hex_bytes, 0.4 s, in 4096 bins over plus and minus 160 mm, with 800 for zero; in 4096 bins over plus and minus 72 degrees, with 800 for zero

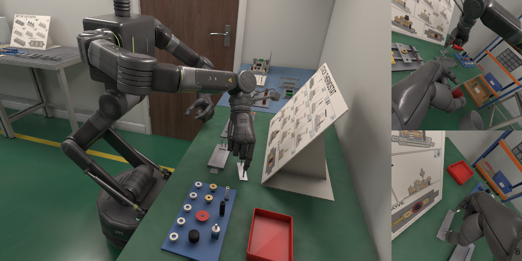R 149 440 600, -1 100 -1, -3 -1 -100, 36, tips 15 13 124, 15 84 126, 6 44 71, -10 40 63, -21 39 57. L -7 422 850, -67 21 -71, -73 0 68, 19, tips 15 -23 125, 15 -71 125, 6 -44 74, -10 -40 66, -21 -39 60. Base. Camera 491, 1 50 87, 100 -1 0

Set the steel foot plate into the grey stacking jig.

80380B71C800800800C7F8008008008008008008008017CE8027FF7D17FB80B7D4800800800800800800CB4800800800800800800800800800800800800800800800800800800
